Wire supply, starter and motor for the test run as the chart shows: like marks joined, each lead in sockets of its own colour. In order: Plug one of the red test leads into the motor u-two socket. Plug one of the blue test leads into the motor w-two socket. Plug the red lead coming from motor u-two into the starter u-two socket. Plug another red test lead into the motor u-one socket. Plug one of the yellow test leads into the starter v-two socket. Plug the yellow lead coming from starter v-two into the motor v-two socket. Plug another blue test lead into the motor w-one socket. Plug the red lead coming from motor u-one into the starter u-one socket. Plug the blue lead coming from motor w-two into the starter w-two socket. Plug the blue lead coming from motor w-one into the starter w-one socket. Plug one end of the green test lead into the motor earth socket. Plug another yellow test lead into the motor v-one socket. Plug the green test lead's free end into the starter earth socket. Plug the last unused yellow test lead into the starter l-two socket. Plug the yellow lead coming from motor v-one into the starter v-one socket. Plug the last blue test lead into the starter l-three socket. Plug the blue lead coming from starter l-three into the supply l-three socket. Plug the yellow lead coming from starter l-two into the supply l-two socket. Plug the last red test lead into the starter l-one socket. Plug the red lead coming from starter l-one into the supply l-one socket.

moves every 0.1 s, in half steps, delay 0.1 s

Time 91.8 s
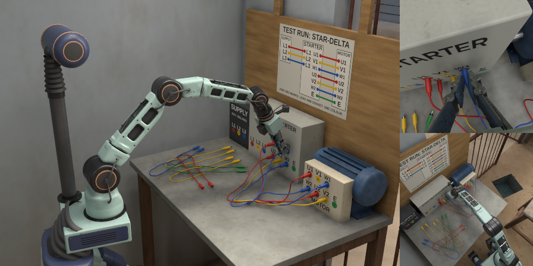C523 R580706690542587525551500414013e469629644

hold
hold
R497500500499500501516
R499498499
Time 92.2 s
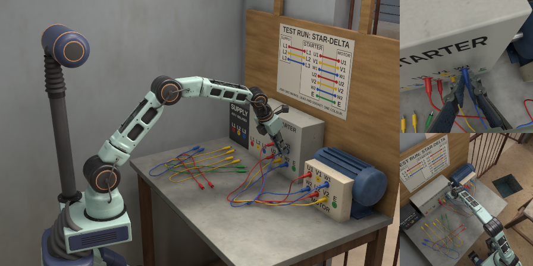C523 R580706690543587525551500414013e469629644

R491484497
R480468495500502500500
R455460503500510500500
R434466514499520501500
